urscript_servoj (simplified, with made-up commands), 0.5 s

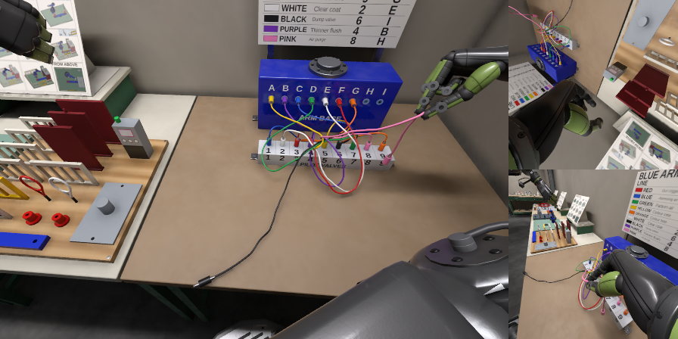R joints 33 135 -57 100 7 69 122, 270 -455 272, 0 59 -80, 95 26 19, 0, tips 14 40 125, 17 52 126, 7 45 62, -10 43 56, -22 42 51. L joints 128 21 -125 56 -37 61 59, 664 137 333, 81 2 -59, 38 75 54, 14, tips 15 -26 124, 15 -68 126, 6 -43 74, -10 -40 66, -21 -39 60. Torso joints 389. Base. Head -26 49. Camera 92 -36 505, 59 -29 -75, -44 -90 0
right: servoj([0.5727, 2.3520, -0.9978, 1.7464, 0.1243, 1.2105, 2.1342])
right: rq_move(255)
right: set_thumb([0.014, 0.040, 0.125])
right: set_index([0.017, 0.052, 0.126])
right: set_middle([0.007, 0.045, 0.062])
right: set_ring([-0.010, 0.043, 0.056])
right: set_little([-0.022, 0.042, 0.051])
left: servoj([2.2358, 0.3690, -2.1802, 0.9859, -0.6431, 1.0609, 1.0350])
left: rq_move(217)
left: set_thumb([0.015, -0.026, 0.124])
left: set_index([0.015, -0.068, 0.126])
left: set_middle([0.006, -0.043, 0.074])
left: set_ring([-0.010, -0.040, 0.066])
left: set_little([-0.021, -0.039, 0.060])
set_torso([0.389])
set_base([0.000, 0.000, 0.0000])
set_head([-0.4522, 0.8510])

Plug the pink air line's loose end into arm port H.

right: servoj([0.6648, 2.3921, -1.1741, 1.8841, 0.1043, 1.1587, 2.0175])
right: set_thumb([0.017, 0.063, 0.115])
right: set_index([0.021, 0.030, 0.116])
right: set_little([-0.021, 0.041, 0.051])
left: rq_move(218)
left: set_thumb([0.016, -0.025, 0.124])
left: set_index([0.015, -0.068, 0.125])
set_head([-0.4500, 0.8510])
